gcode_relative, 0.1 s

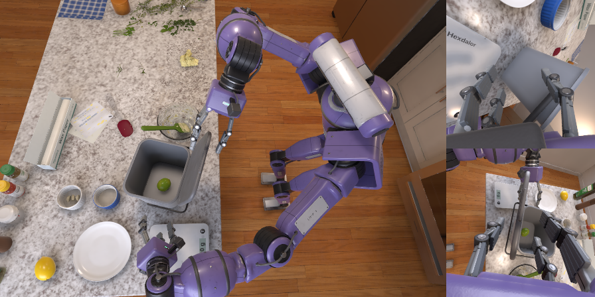R 561 172 1303, 33 55 -77, 94 -24 23, 62. L 737 364 1030, 22 -71 -67, 69 -37 62, 79. Camera 574 467 1940, -8 -40 -91, -100 3 7

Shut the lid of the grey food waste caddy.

T1 G91 G1 X15.3 Y-3.0 Z0.4 A0.4 B0.6 C0.0 S61.7
